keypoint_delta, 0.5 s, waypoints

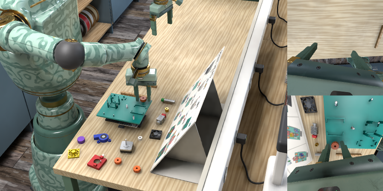R -64 979 1250, 0 100 0, -100 0 10, 33. L 26 904 1659, 1 100 0, -60 0 -80, 110. Base. Camera 1055, -4 61 79, 100 6 0

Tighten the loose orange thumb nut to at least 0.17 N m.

R500500499485500544515500459 L500500500 B500500500
